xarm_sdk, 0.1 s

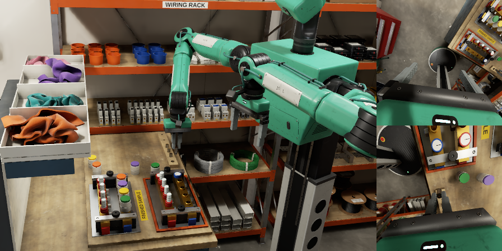R 297 -386 148, 1 1 -100, 94 -35 0, 13. L 400 141 465, 0 0 -100, 0 -100 0, 110. Base. Camera 1224 999 1039, -52 -74 -43, -83 55 6
right.set_servo_cartesian([297.1, -386.4, 148.1, 179.8, -0.6, 69.5])
right.set_gripper_position(99)
left.set_servo_cartesian([399.8, 140.8, 465.3, -180.0, 0.1, 0.0])
left.set_gripper_position(850)
base.move(0.0, 0.0, 0.0)

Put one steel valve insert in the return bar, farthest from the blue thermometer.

right.set_servo_cartesian([318.1, -340.3, 155.1, 179.7, -0.6, 69.4])
right.set_gripper_position(0)
left.set_servo_cartesian([400.1, 140.4, 465.3, -180.0, 0.1, 0.0])
